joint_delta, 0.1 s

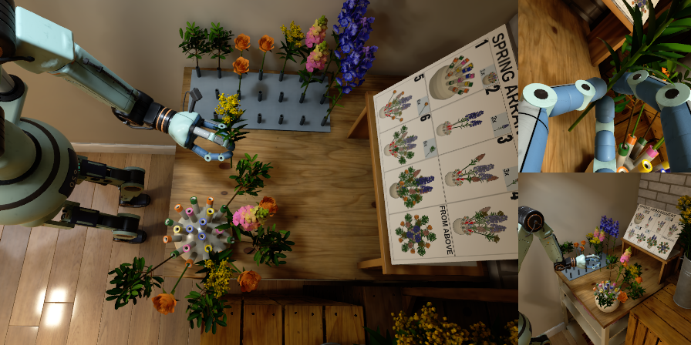R joints -13 20 133 36 -73 61, 544 -8 210, 93 -36 -8, -32 -90 29, 9, tips 0 -7 144, 12 8 147, -14 8 147. Torso joints 204. Base. Camera 589 -324 955, 4 32 -95, 100 1 4

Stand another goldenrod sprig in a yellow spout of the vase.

R492496497603466455491t500507496i498493498m501494499
